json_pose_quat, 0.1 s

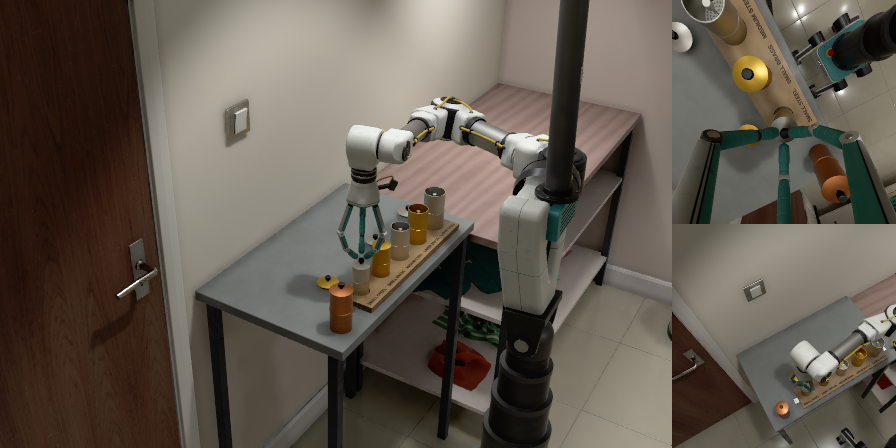R 439 -2 126, -1 3 -100, -46 89 3, 16, tips 0 -14 197, 12 7 197, -13 8 198. Base. Camera -365 1523 1223, 43 -75 -51, -87 -50 0
{"arm": {"position": [0.439, -0.002, 0.126], "rotation": [0.001, 0.238, -0.971, -0.014], "gripper": 0.016, "thumb": [0.000, -0.014, 0.197], "index": [0.012, 0.007, 0.197], "middle": [-0.013, 0.008, 0.198]}, "base": [0.000, 0.000, 0.000]}

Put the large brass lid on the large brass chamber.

{"arm": {"position": [0.469, -0.003, 0.146], "rotation": [0.000, 0.298, -0.954, -0.010], "gripper": 0.040, "thumb": [0.000, -0.027, 0.199], "index": [0.023, 0.014, 0.199], "middle": [-0.023, 0.013, 0.198]}}
